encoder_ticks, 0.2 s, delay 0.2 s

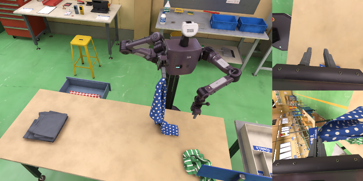R joints 161 65 -106 119 -78 -4 54, 513 -272 1452, 91 0 -40, -40 0 -91, 2. L joints 89 25 -108 99 -71 -6 68, 447 74 913, 4 0 -100, 99 -10 4, 33. Torso joints 797. Base. Camera 1354 -541 2217, -69 8 -72, 10 99 1
3878,2782,837,3399,1158,2000,2657,2,3059,2335,823,3180,1236,1975,2824,33,797,0,0,2048

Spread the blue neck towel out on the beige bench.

3879,2783,837,3400,1159,2000,2657,4,3017,2181,834,3020,1241,1992,2817,30,797,0,0,2048
